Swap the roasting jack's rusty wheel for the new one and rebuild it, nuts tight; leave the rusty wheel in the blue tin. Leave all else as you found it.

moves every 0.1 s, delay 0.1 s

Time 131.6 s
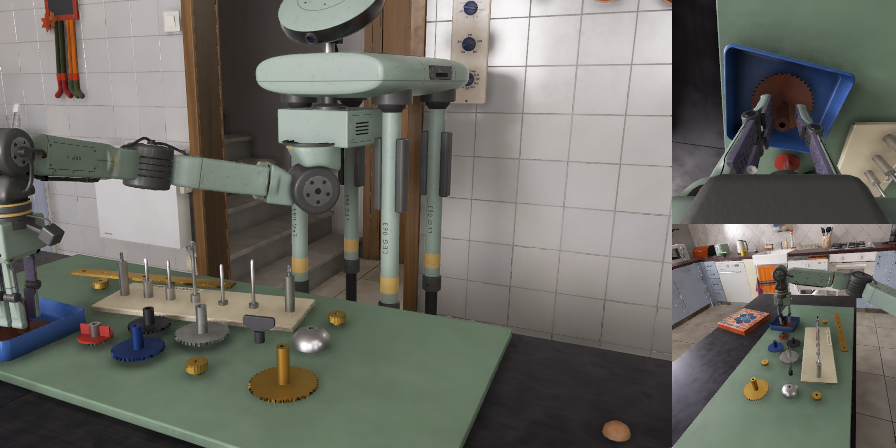C514 R379583456500600500524500597029e404540541

R517459494
R531466488
R543480484
R551490480
R553494481
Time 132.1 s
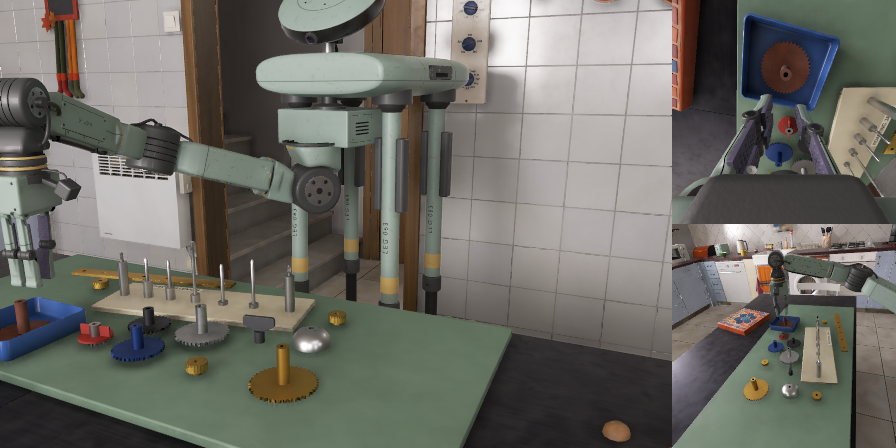C514 R391566452500600500524500597029e409531537

R551497481
R552498481
R553500481
R553501481
R551502481
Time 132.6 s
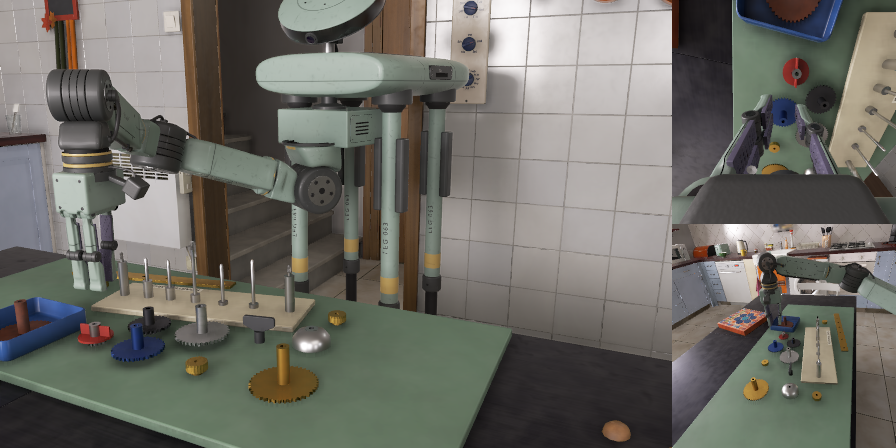C514 R420564442500600500524500597029e414529528

R551502481
R552502480
R552503480
R551504481
R552505481
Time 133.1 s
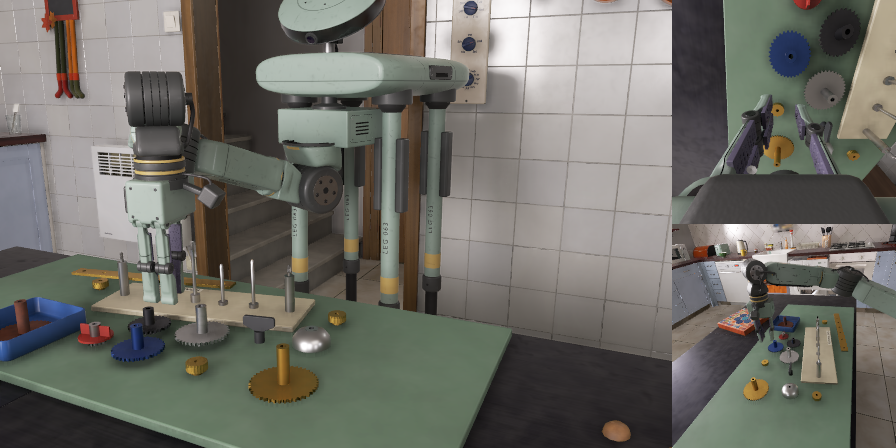C514 R447565432500600500524500597029e425529516

R550506481
R551507481
R550510481
R545512483
R531513489
